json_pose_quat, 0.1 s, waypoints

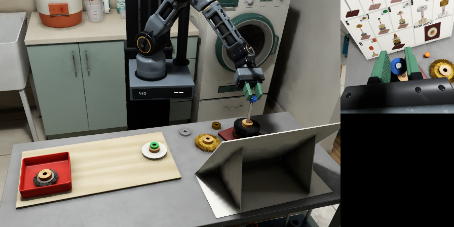R 520 336 210, 90 2 -43, 2 -100 0, 29. Camera 1489 -114 814, -82 12 -57, 12 99 4
{"arm": {"position": [0.520, 0.336, 0.210], "rotation": [0.005, -0.844, -0.010, -0.535], "gripper": 0.029}}

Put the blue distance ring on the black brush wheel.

{"arm": {"position": [0.521, 0.336, 0.121], "rotation": [0.004, -0.845, -0.010, -0.535], "gripper": 0.000}}
